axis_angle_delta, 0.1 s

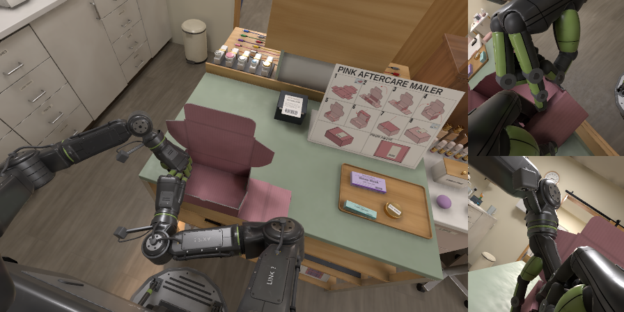R 408 87 939, 69 22 -69, 66 20 72, 0, tips 21 44 80, 17 46 124, 6 43 75, -10 40 66, -22 39 60. L 445 97 883, 0 -1 -100, 20 98 -1, 4, tips 15 -40 124, 21 -61 125, 4 -58 125, -12 -54 121, -27 -58 109. Base. Camera 146 -167 1580, 54 13 -83, 32 -95 5

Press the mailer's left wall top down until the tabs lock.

right position: 0.1 -0.1 -1.0; rotation: -0.74 0.67 -0.05 0.3; thumb: 0.0 0.0 0.0; index: 0.0 0.1 0.0; middle: 0.0 0.0 0.0; ring: 0.0 0.0 0.0; little: 0.0 0.0 0.0
left position: -0.1 0.1 -0.4; rotation: 0.83 0.53 -0.16 0.4; gripper: 0.0; thumb: -0.3 -1.0 -0.3; index: 0.0 0.8 -0.2; middle: 0.0 0.3 -0.1; ring: 0.0 0.1 0.0; little: 0.0 0.0 0.0
base: 0.0 0.0 0.0
